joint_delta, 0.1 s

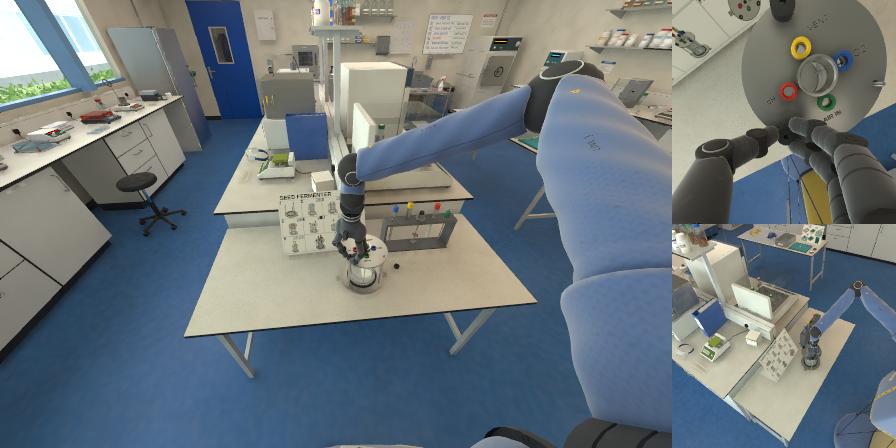R joints 107 29 -123 110 -63 6 -68, 708 -132 1002, 0 0 -100, -56 -83 0, 11, tips 0 -18 176, 15 16 177, -15 17 178. Torso joints 820. Base. Camera 143 -16 1645, 76 -9 -65, -12 -99 0

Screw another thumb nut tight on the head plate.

R483509524497480493743489t500512495i500492497m500488496 T501 B500500500
